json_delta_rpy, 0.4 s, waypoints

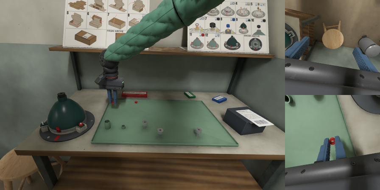R 840 -79 73, 0 -1 -100, 16 99 -1, 14. L 572 438 296, 0 0 -100, 0 100 0, 110. Base. Camera 256 -224 401, 90 -1 -44, 1 -100 3

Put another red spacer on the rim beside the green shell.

{"right": {"position": {"x": -9.1, "y": 161.5, "z": 14.9}, "rotation": {"roll": 0.3, "pitch": -0.2, "yaw": -4.2}, "grip": 0.00}, "left": {"position": {"x": 0.0, "y": 0.2, "z": -0.4}}}
